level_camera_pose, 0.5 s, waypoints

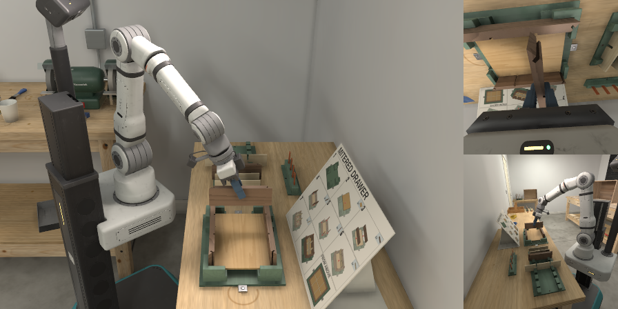R 32 710 1064, 40 91 2, -2 -1 100, 15. Camera 1717, 0 48 88, 100 -1 0
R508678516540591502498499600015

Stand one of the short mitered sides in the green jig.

R509680475540592502498499600000
